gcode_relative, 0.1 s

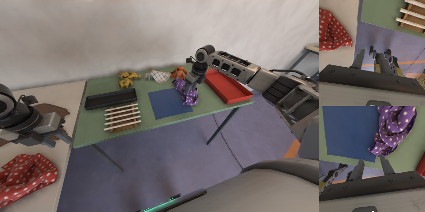R 529 -338 939, 12 3 -99, 37 -93 2, 46. L 366 259 982, 1 0 -100, -1 -100 0, 40. Base. Head -17 49. Camera 115 -23 1347, 63 -19 -75, -29 -96 0

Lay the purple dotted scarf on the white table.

T1 G91 G1 X0.0 Y2.1 Z-3.1 A-0.3 B0.4 C4.0 S47.6
